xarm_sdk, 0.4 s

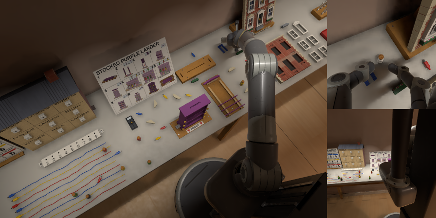R 642 -633 81, 42 -45 -79, -68 -73 6, 28, tips 0 -27 176, 30 125 157, 0 25 178, -30 125 157. Base. Camera 210 343 1300, 28 -26 -92, -67 -74 0
arm.set_servo_cartesian([642.1, -632.8, 80.7, 175.5, -37.7, -40.1])
arm.set_gripper_position(158)
arm.move_thumb(0.0, -26.9, 175.6)
arm.move_index(30.3, 124.6, 156.8)
arm.move_middle(0.0, 24.6, 177.9)
arm.move_ring(-30.3, 124.8, 156.7)
base.move(0.0, 0.0, 0.0)

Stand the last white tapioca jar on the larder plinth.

arm.set_servo_cartesian([659.0, -648.8, 53.9, 175.5, -37.9, -40.1])
arm.move_thumb(0.0, -27.0, 175.5)
arm.move_index(30.3, 125.2, 156.2)
arm.move_middle(0.0, 24.7, 177.9)
arm.move_ring(-30.3, 124.7, 157.0)
base.move(0.2, 0.0, 0.0)
